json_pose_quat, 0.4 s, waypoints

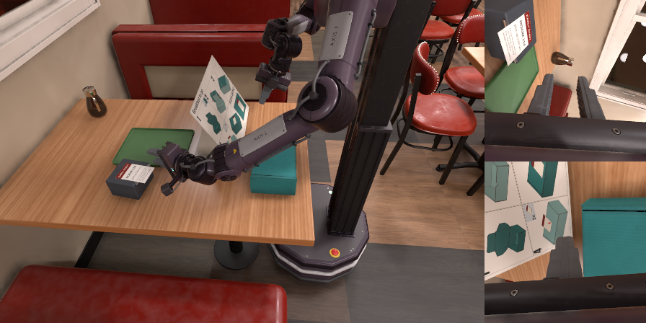R 281 50 242, 38 2 -93, -93 -4 -38, 0. L 574 349 219, 87 -43 -24, 25 -2 97, 28. Base. Camera 187 971 835, 14 -71 -69, -99 -15 -4
{"right": {"position": [0.281, 0.050, 0.242], "rotation": [0.139, -0.709, 0.678, -0.133], "gripper": 0.000}, "left": {"position": [0.574, 0.349, 0.219], "rotation": [0.539, 0.650, 0.444, 0.300], "gripper": 0.028}, "base": [0.000, 0.000, 0.000]}

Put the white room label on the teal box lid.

{"right": {"position": [0.286, 0.047, 0.240], "rotation": [0.135, -0.709, 0.678, -0.135]}, "left": {"position": [0.579, 0.347, 0.218], "rotation": [0.537, 0.652, 0.446, 0.296]}}
